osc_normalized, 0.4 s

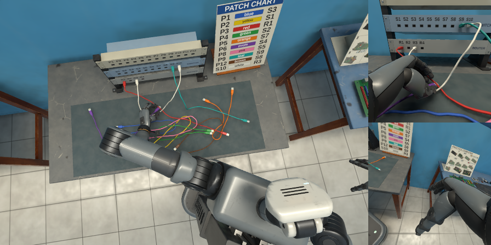R 310 -419 224, -7 29 -95, 98 18 -2, 96, tips 17 -13 122, 29 106 123, 6 107 125, -18 107 121. L 308 533 29, 67 -25 -70, -60 -73 -32, 20, tips 16 -28 123, 25 -65 124, 6 -65 124, -13 -40 67. Base. Camera 62 264 1196, 20 8 -98, 37 -93 0

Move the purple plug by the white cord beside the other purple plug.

[0.000, 0.000, 0.000, 0.000, 0.000, 0.000, -1.00, 0.000, 0.000, 0.000, 0.000, 0.000, 0.000, 0.000, 0.000, 0.000, 0.000, 0.000, 0.000, -0.003, -0.012, -0.047, 0.000, 0.000, 0.000, 0.59, 0.000, 0.000, 0.000, 0.000, 0.000, 0.000, 0.000, 0.000, 0.000, 0.000, 0.000, 0.000, 0.000, 0.000, 0.000]
